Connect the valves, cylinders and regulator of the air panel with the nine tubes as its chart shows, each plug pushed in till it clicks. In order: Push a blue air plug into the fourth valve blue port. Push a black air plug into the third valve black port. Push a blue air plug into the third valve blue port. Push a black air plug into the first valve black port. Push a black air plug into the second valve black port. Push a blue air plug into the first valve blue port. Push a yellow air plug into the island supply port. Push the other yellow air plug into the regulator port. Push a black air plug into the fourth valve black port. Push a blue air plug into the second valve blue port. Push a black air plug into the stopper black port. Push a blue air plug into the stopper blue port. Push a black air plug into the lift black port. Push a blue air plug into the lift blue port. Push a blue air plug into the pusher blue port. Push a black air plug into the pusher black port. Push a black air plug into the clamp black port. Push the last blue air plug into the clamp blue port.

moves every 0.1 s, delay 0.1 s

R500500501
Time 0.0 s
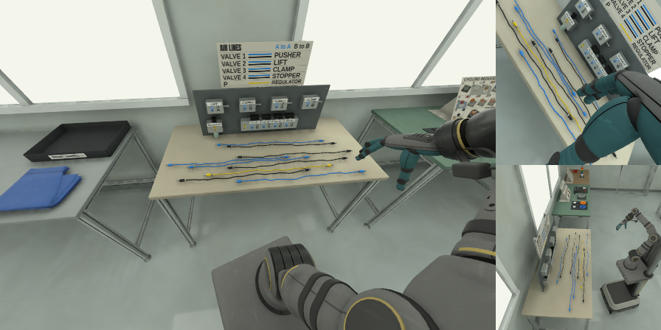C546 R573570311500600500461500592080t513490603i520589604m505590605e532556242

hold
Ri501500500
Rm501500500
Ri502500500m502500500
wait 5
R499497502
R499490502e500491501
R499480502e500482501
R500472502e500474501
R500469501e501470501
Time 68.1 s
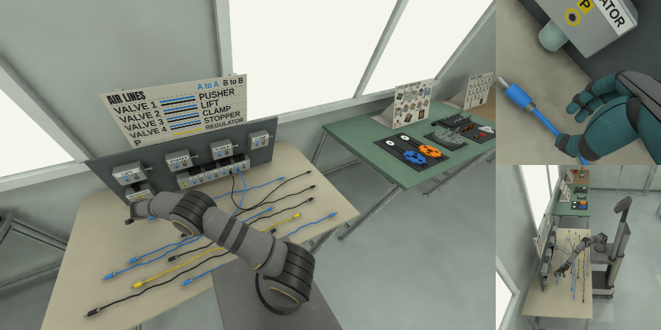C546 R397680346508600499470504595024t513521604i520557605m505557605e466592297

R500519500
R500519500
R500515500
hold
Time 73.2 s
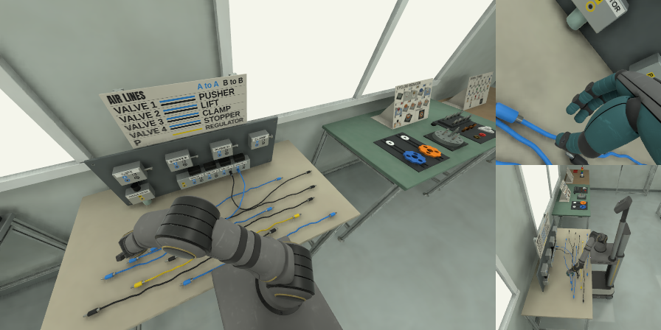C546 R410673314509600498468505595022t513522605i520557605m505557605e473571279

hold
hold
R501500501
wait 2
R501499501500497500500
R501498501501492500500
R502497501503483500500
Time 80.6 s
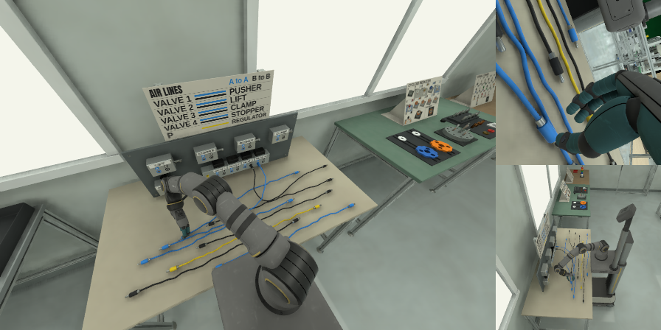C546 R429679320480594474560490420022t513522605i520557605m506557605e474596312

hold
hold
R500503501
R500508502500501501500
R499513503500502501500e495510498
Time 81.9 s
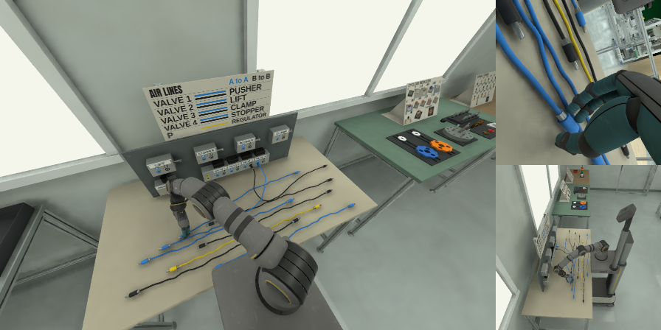C546 R427686323477594476550490414022t513522605i520557605m506557605e472603312

hold
hold
hold
Rt500504500i500497500m500497500
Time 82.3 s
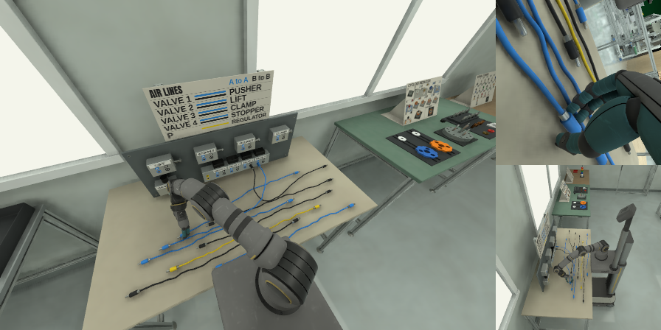C546 R426687323477594477549491413022t513522605i520557605m506557605e472603312

Rt500506500i500495500m500495500
Rt500507500i500494500m500495500
Rt500506500i500494500m500495500
Rt500506500i500494500m500494500
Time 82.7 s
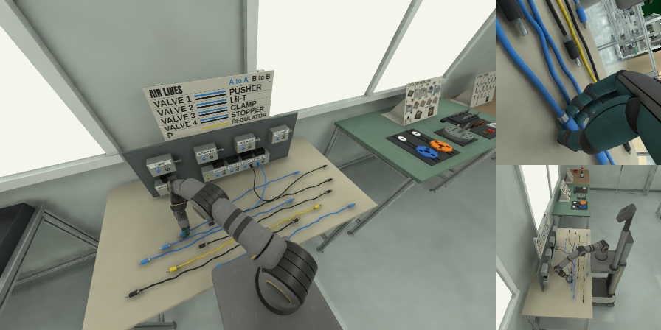C546 R426687323477594477549491413013t512527605i520552606m506553606e472603312

Rt501505498i499497499m500498499
Rt502513495i499495497m499495497
Rt503520491i498492496m499492495
Rt502518493
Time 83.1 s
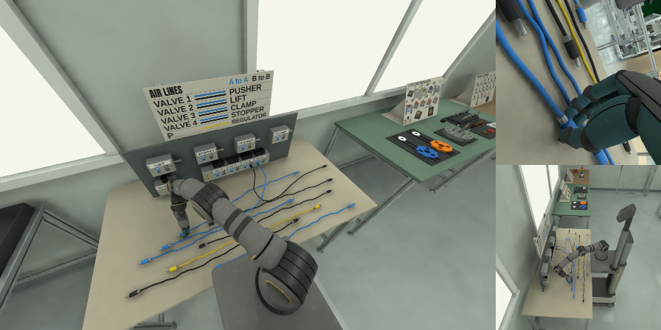C546 R426687323477594477549491413010t512529605i520551605m505551605e472603312

R501495501t501514495i499492497m500494497
R501488501i499492498m500494498e499492496
R502475501501502500500e498480493
R503463501502504500500
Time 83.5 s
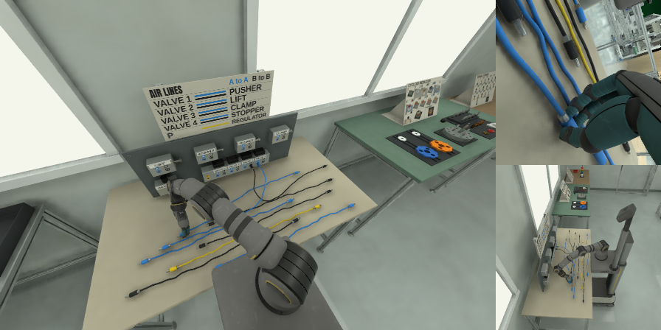C546 R426686323477594477549491413009t512529604i520551605m505551605e472601311

R505451503504510499500
R508443505506516499500
R512441509507521498500t502514495i498492497m499493497
R517444513509524497500t502516494i498491496m499492496
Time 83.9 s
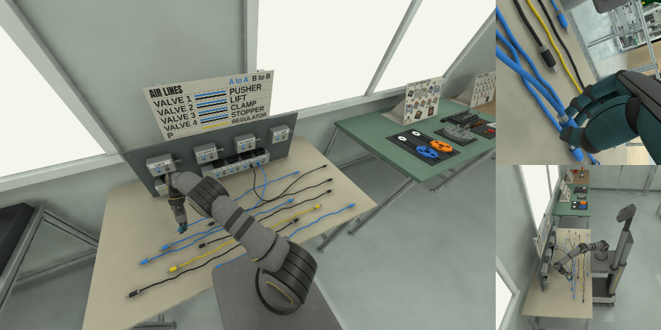C546 R428671324475595484539494408009t512529604i520551606m505551605e475586307

R526457520509525497500t503518493i498490496m499491496
R534471528510525497500t503519492i498489496m500491496
R542484535510525497500
R547492540510526497500
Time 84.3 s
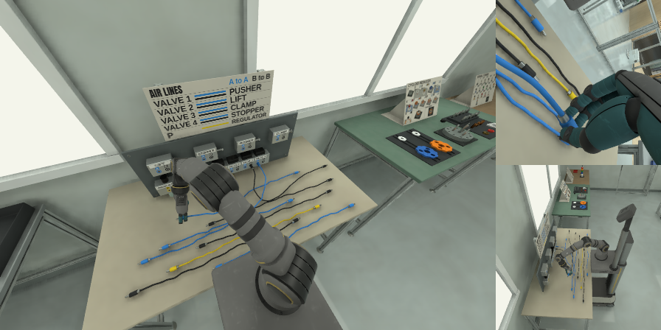C546 R435659331476597500514503401009t512530604i520551605m505551605e483572303

R550497542509526497500
R551499543509526497500
R551500543510526496500
R550500543510526496500
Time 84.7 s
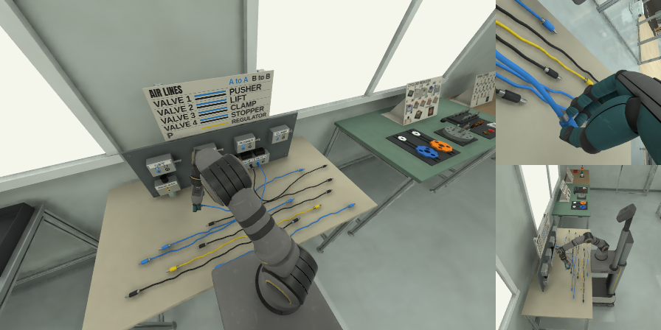C546 R450658344480597515487513402009t513530604i520551605m505551605e489567303

R550499543510526496500
R550500543510526497500
R550499544510526497500
R550500544511525497500
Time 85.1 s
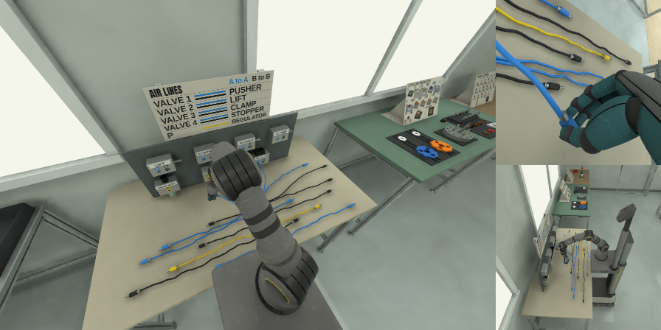C546 R465658357490595529462524411009t513530604i520551605m505551605e494565304

R550500544510525497500t501518493
R549500544510526497500
R549500544510526497500
R549500544511526497500
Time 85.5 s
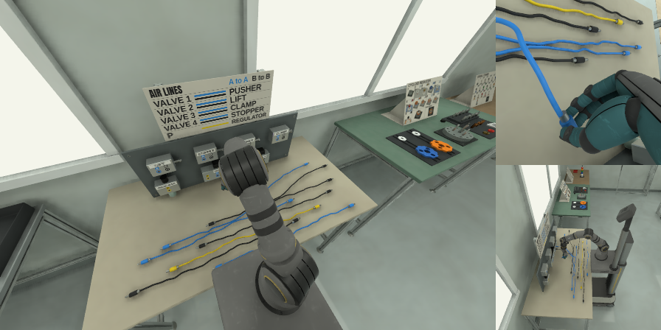C546 R480658371503592540441534427009t512530604i519551605m505551605e497565307

R548501544511526496500
R546503542511525496500
R537511538509523497500
R526519532508520498500
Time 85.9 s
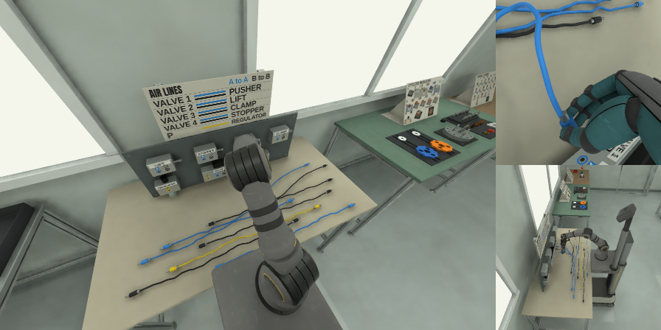C546 R495658384518586547425543450009t512530604i519551605m505551605e499567311

R512526528506515498500
R502527526
R496523521
R494517516501502500500
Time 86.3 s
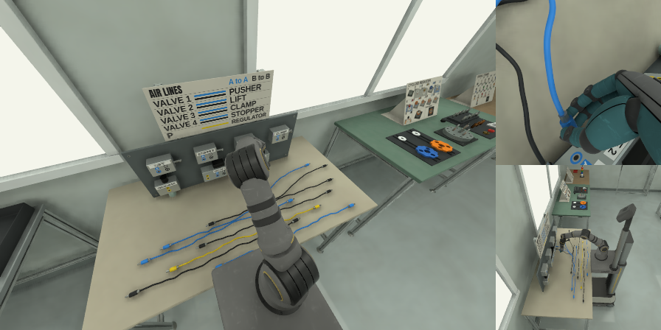C546 R500665393527583549419547464008t512530604i519551605m505551605e497573317

R496510510
hold
hold
hold
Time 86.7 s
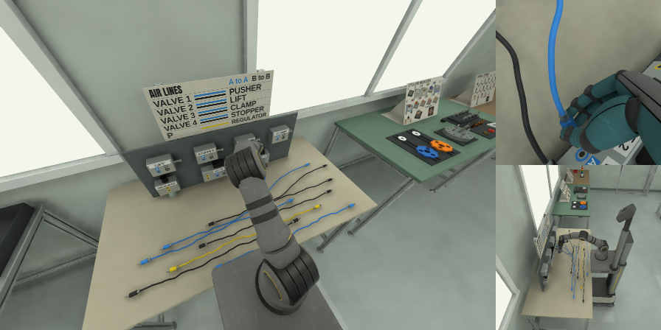C546 R498669396528583548419547466008t512530604i519551605m505551605e497576319

hold
hold
hold
hold
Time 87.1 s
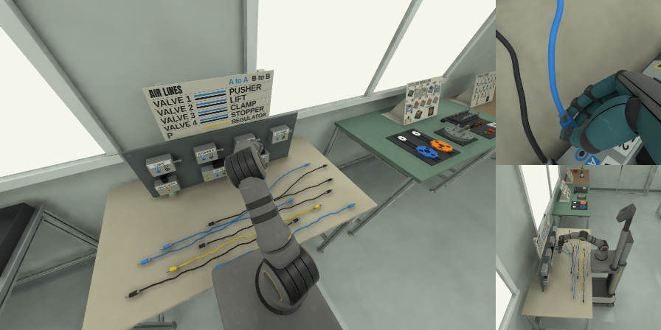C546 R498669396528583549419547466008t512530604i519551605m505551605e497576319

R500499500
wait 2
R500500501502499501500
R500502503503498501500
R500504506504497502500
R500505509505497502500
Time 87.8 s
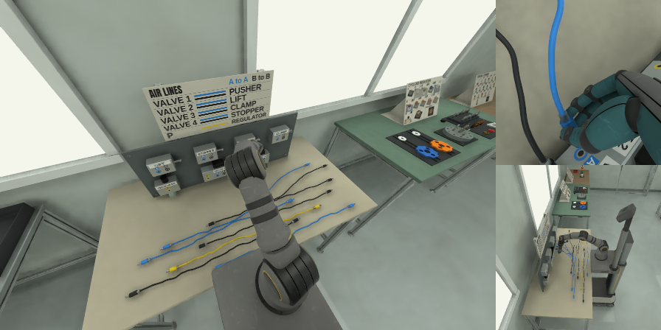C546 R498669397527582550419547466008t512530604i519551605m505551605e497576319

R499504510
R498502510
R497501509
R497500508
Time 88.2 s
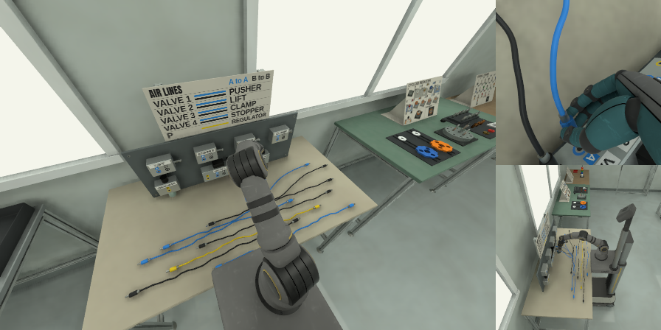C546 R497670400524581554419547466008t512530604i519551605m505551605e498577320

R498500507
R498500506
R499500504
hold
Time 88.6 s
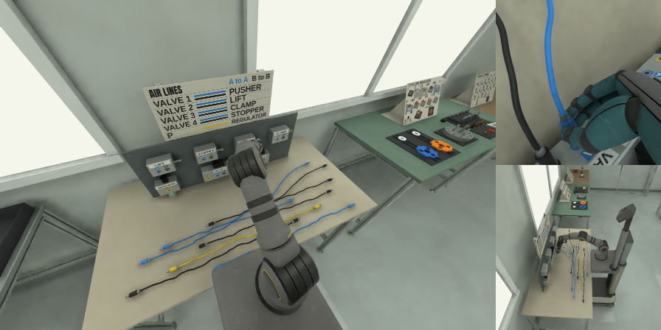C546 R497670402524581554419547466008t512530604i519551605m505550605e498579321

hold
hold
hold
hold
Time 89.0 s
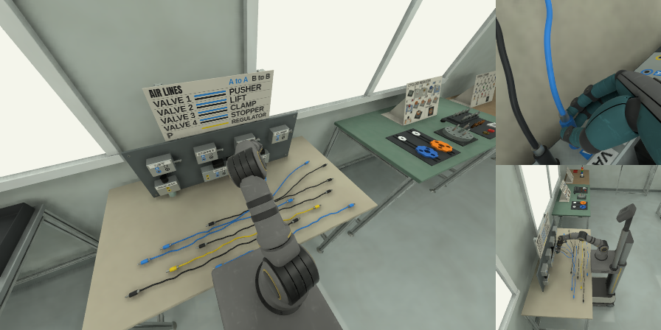C546 R497670402524581554419547466008t512530604i519551605m505550605e498579321

R500499504501498500500t502525489i498485494m499489495
R499499508t502527487i498484493m499488494
R498500511500497500500
R497500513500497500500t502527487m499487494
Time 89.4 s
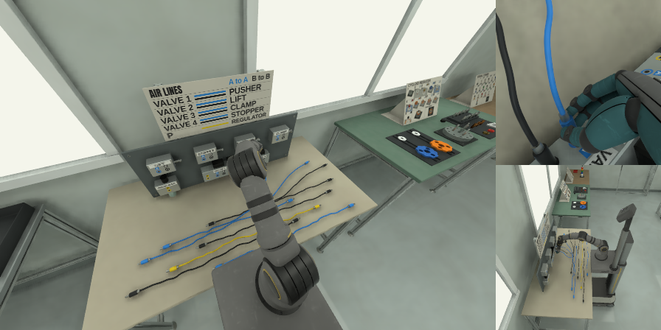C546 R496670403523580555419548465008t512530604i521551605m505550605e498580322

R497500513500496500500
R496500514
R497500513501497501500
R498500509
